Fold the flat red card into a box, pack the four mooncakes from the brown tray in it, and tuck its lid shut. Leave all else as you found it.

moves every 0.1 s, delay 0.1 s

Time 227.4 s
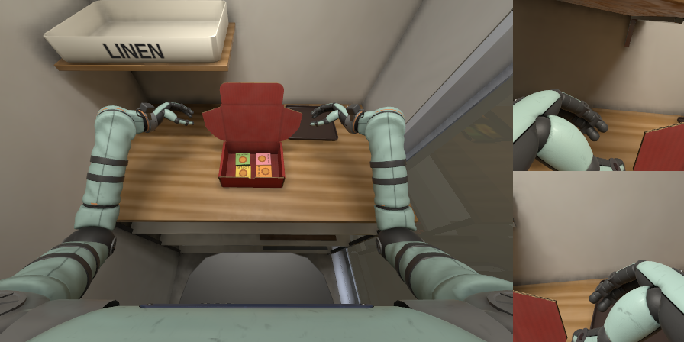C558 R543598359421558521526500597032t513517605i518562605m503562606e581612264 L441598360579557521526500403032t513483604i518439605m503439605e401608263 E500552

R475499498t500506499i500498500m500498499 L525498497500501500500t500496500i500503500
R476499498t500504500m500497500 L524499498t501488498i500508499m500504499
R479498499i500499500m500499500 L522499498t500496500i500504500m500504500
R482498500t501511497i500493498m501496499 L519498498t500496499i500503499m500502499
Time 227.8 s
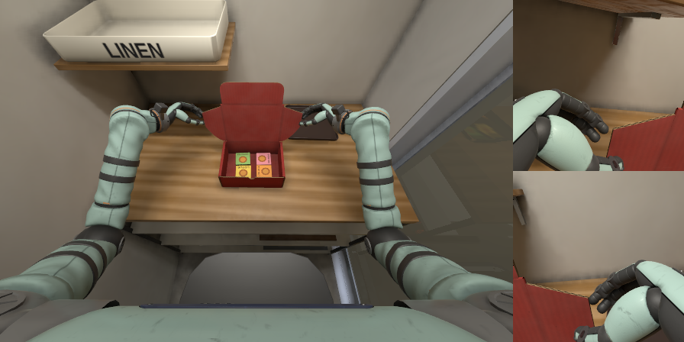C558 R533598359421558521526500597026t513521604i518560605m503560605e574614265 L451598359579557520525500403025t513479604i518442605m503441605e406609265 E500552

R489498499t500502500i500498500m500498500 L511498499t501486496i499510497m500506498
Rt500505499i500497500m500498500 L504498499t500501500i500501500m501500500
Rt501513496i500492498m500495499 Lt501492498i500505499m500503500
Rt500500501i500497500m500496500 L500498499t501489496i500508498m500505499
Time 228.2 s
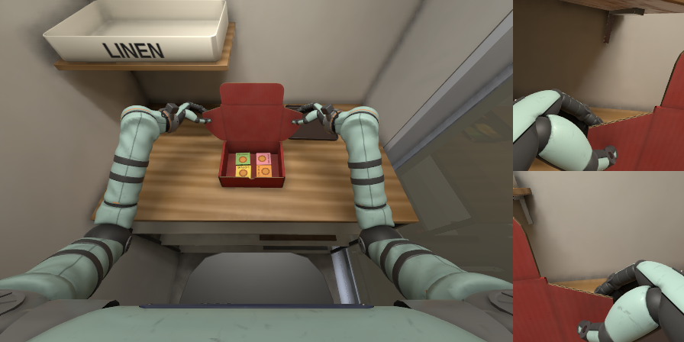C558 R527598359421558521526500597018t513526604i518556605m503557605e571614266 L457598359579557520525500403009t514469602i517450604m503446604e408610266 E500552

Rt500497501i500501501m501500500 Lt502478491i499515494m500509497
Rt500502500i500498500m500498500 Lt502479490i499515494m500509497
Rt499497501i500501501m500499501 Lt501488495i500511496m500505499
Rt500503499i500498499m500499499 Lt501492497i500509497m500503500
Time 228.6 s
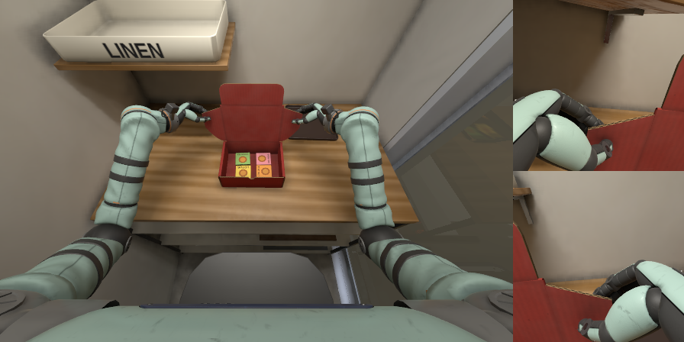C558 R527598359421558521526500597013t513529604i518553605m504554605e571614266 L457598359580557520525500403000t514462600i517453603m504451603e408610266 E500552

Rt501510497i499493498m500496499 Lt501496499i500506498m500501500
Rt500500501i500498500m500497500 Lt501495498i499507497
Ri500499501m500497501 Lt501490496i500510496m500503499
Rt500499500i500501500m500501500
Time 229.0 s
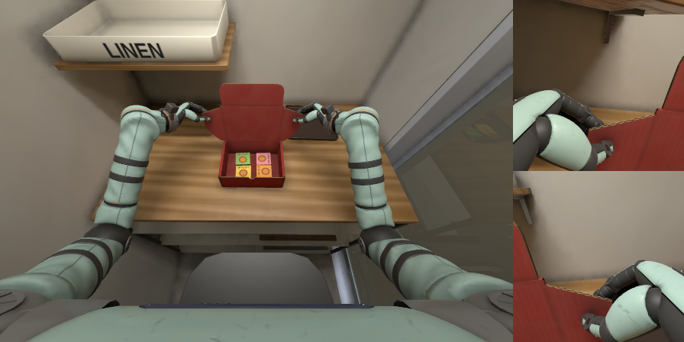C558 R528598359421558521526500597003t514535602i517549604m504551604e572614266 L456598359580557520525500403000t514464601i517453604m503451604e408610266 E500552

Rt501515494i500490497m500495498 Lt501487494i499512495m500506498
Rt502520492i499488495m500494497 Lt502483492i499515494m501507498
Rt499495502i500504501m500497501 Lt503479488i499518491m501508496
Rt500501500i500498500m500499500 Lt503478488
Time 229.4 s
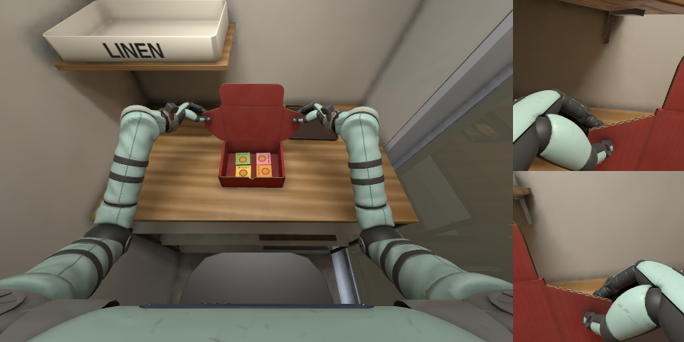C558 R527598359421558521526500597000t513537602i518547604m504549604e572614266 L456598359580557520525500403000t514463601i518454604m503452604e408610266 E500552

Rt502514494i500490496m500496498 Lt503476487i495518491m500509496
Rt504527484i499482491m500492495 Li498519490
Rt504526484i499483491m500492495
Rt504526484i498482491m501490495
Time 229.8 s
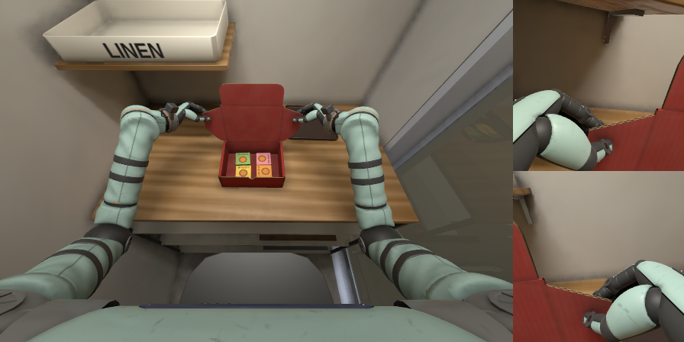C558 R527598359421558521526500597000t513537602i519546604m503548604e572614266 L456598359580557520525500403000t514462601i518454604m503452604e408610266 E500552

Rt504525485
R500499498500502500500 L501499497500499500500
R498499490500508500500 L503499490500493500500
R496498481500514500500e490511482 L504499481500486500500
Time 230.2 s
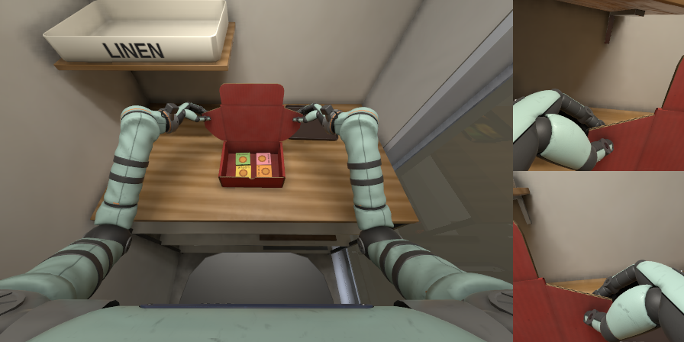C558 R527598358422558523529500596000t513538602i519547604m504548604e571614266 L456598359579557522527500404000t514462601i518454604m503452604e408610265 E500552

R494499477500517500500e494510481 L507500477500483500500
R491500478500518500500e495509483 L510501478500482500500t504478487m501511494
R488501479500518500500e493507486 L512502479500481500500
R485502480500517501500e489506488 L515503480500482500500e526512484
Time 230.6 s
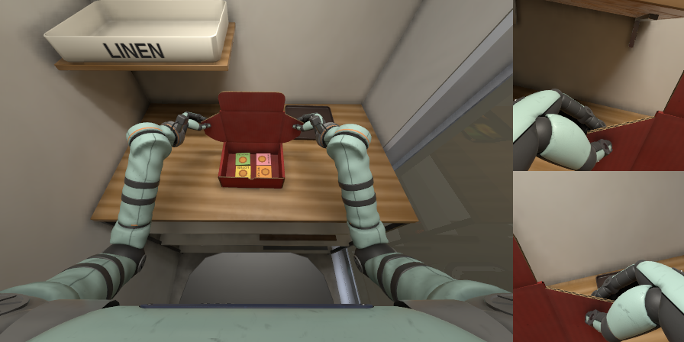C558 R526598350431558543553499585000t512539601i519547604m504550605e568619258 L458598351570557542551500414000t512462601i518454604m504451605e416617257 E500552

R483503482500517501500t507523486m500487494e484506490 L517503482499482500500e519508488
R482504484500517500500e480505493 L517504484500482499500e520506491
R480504488501517501500i498480490m500490495e478503496 L518504487501483499500t504476486i498521489m499508496e521505493
R479503492503517503500e479502499 L520503491502484498500e520503497
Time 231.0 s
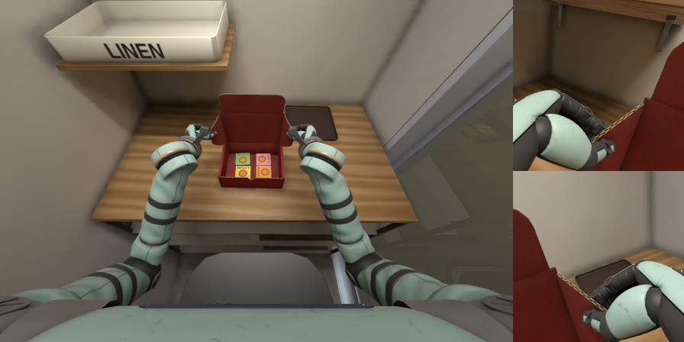C557 R521600344445557561574499567000t515537603i519548604m505547604e562622254 L463600344556556561573500432000t515464602i518454604m505454603e426622251 E500552

R478503495505515505500t503526484i498480490m499492496e484501500 L521503495505485495500i498520490m500507497e514502498
R478504495507511506500e487501497 L521505496508488494500e508501497
R482508492505505504500 L516508492505495496500e501502492
R487512488 L511512487e495503487
